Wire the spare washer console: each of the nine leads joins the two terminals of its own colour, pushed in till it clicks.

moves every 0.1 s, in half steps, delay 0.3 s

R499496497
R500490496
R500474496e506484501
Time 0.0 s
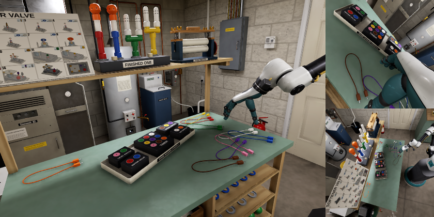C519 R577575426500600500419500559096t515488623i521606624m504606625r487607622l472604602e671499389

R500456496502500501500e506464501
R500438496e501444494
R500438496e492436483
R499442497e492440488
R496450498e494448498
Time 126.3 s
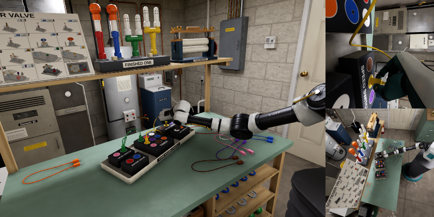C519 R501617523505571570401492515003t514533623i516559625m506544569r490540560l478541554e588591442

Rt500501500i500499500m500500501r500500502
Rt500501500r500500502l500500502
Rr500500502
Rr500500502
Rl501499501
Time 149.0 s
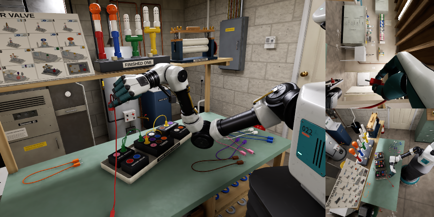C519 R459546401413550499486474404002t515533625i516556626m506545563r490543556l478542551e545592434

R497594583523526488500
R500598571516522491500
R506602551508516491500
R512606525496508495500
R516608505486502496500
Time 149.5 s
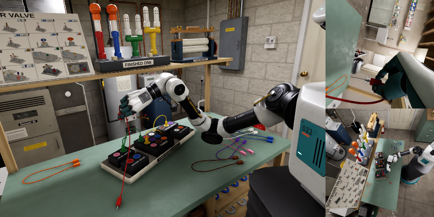C519 R458565423419551528467499406002t515533625i516556626m506545563r490543556l478542551e556596442

R515606495482500497500
R509598495485498499500
R501586496489498499500
R496574499494500500500
R493556498
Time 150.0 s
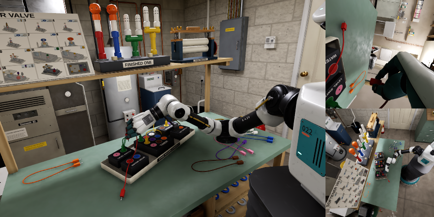C519 R461594430424557531460496408002t515533625i516556626m506545563r490543556l478542551e576602448

R494538500
R497516499
hold
hold
hold
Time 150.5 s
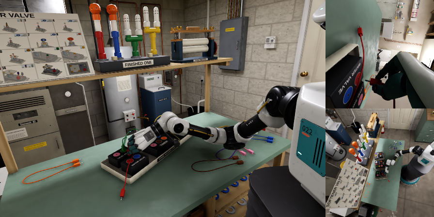C519 R460609430424558528461493408002t515533625i516556626m506545563r490543556l478542551e579607444

hold
hold
R499496496
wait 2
R501496497
hold
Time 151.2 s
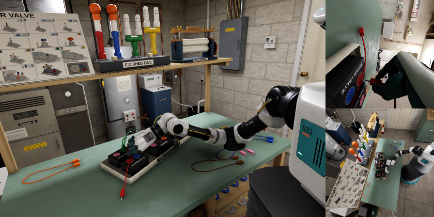C519 R459610430424558528461493408002t515533625i516556626m506545563r490543556l478542551e579607443

hold
R501506496500500506500
R499516496501500510500
R501520497501500508500
R502514499
R502510499
R502508499
R502506499
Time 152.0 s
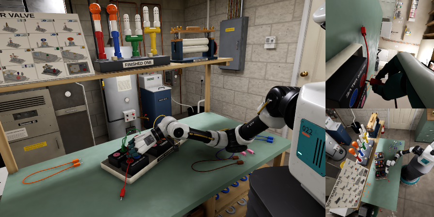C519 R459613430421554528461491408002t515533625i516556626m506545563r490543556l478542551e581609442

R502504499
hold
R500502500500500500500
R500502500
hold
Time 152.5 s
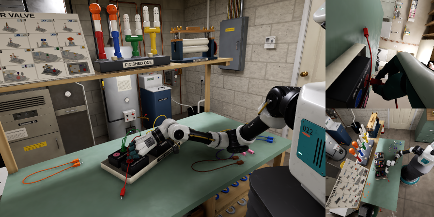C519 R459615430421554528461491408002t514533625i516557626m506545563r490543556l478542551e582610441

hold
hold
hold
hold
Rt504526490i505474488m500500501r500500501l501499501
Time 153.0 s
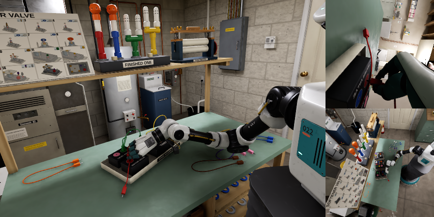C519 R459615430420554528461491408002t514533625i516557626m506545563r490543556l478542551e582610441

R500506500t506536483i508464480
R500508500t506537483l501500500
R499512503i508464479r500501499
R499516504m500500499
R500518506
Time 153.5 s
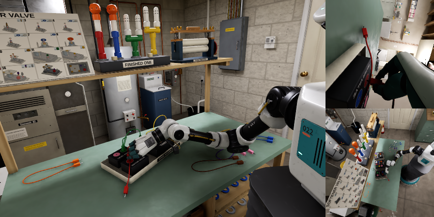C519 R459615430420553528461491408001t514534624i516556626m506545563r490543557l478541552e582610441

R502516506
R501518508
R501522508
R499524509
R499526509t508533484
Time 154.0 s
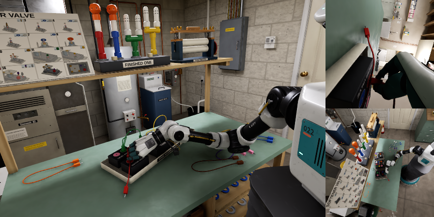C519 R459616430420553528461490408001t513535624i516557626m506545563r490543556l478542551e582610441

R499524509
Rt508533483
R498522507
hold
hold
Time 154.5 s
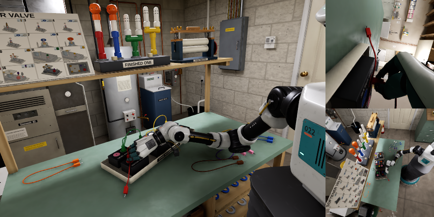C519 R459618431419552528462490408000t511537624i515559627m506545563r490543556l478542551e583610442

R499510503t505517494i504478492
R500502500t500499500i500499500
R499496498t501497500i500502500
R499494496t500495500i499503499
R501492496t502490500i499507498m500500502r500499502l500499501
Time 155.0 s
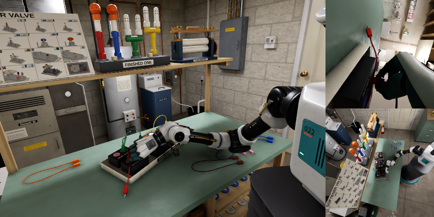C519 R460618431420553528462490408000t510539623i516561627m506545563r490543556l478542551e583610442

R501490496t503491501i499506498m500497504r500498506l500500503
R491480499t504495501i500502499m500499507r500499504l500499504
R481472500i500498500m500500504r500497504l501497504
R479488500m500500503r500498504l501498505
R484514501m500500502r500499505
